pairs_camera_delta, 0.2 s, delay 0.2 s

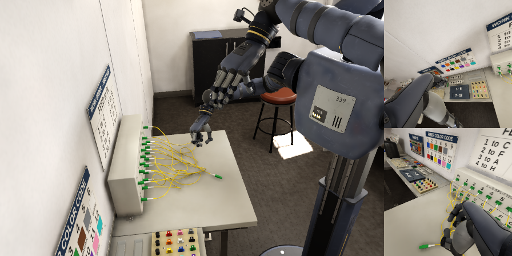R 54 79 1245, 27 95 16, -84 31 -44, 7, tips 17 31 106, 18 63 107, 6 43 74, -10 40 66, -21 39 59. L 103 -84 722, 5 85 53, 84 -32 44, 96, tips 15 12 123, 21 -106 124, 4 -106 125, -13 -107 122, -28 -104 102. Base. Camera 1787, -5 -85 -53

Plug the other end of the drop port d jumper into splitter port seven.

R: position x=+35 y=+54 z=+19 rotation rx=-1.2 ry=-17.7 rz=-11.7 grip=+1 thumb thumb_x=+0 thumb_y=+1 thumb_z=+0 index index_x=+0 index_y=+0 index_z=+0 middle middle_x=+0 middle_y=+0 middle_z=+0 ring ring_x=+0 ring_y=+0 ring_z=+0 little little_x=+0 little_y=+0 little_z=+0 | L: position x=+0 y=+0 z=+0 | base forward=+0 left=+0 turn_left=+0.0
